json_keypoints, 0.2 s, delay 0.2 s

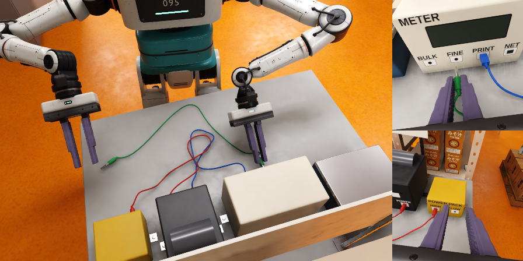R 571 -256 1008, 81 14 -57, 17 -99 0, 32. L 536 229 850, 79 14 -60, 18 -98 0, 12. Base. Camera 945 11 1650, -56 3 -83, 10 99 -3
{"right": {"points": [474.2, -272.5, 1076.7, 566.8, -230.3, 1008.0, 575.6, -281.2, 1008.1]}, "left": {"points": [441.3, 211.9, 922.4, 538.6, 212.8, 850.3, 532.9, 244.6, 850.3]}, "base": [0.0, 0.0, 0.000]}

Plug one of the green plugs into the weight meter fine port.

{"right": {"points": [473.9, -272.6, 1077.0, 566.5, -230.3, 1008.4, 575.4, -281.2, 1008.5]}, "left": {"points": [446.8, 212.1, 922.6, 543.2, 218.6, 850.6, 539.7, 238.3, 850.5]}, "base": [-0.1, 0.0, 0.000]}
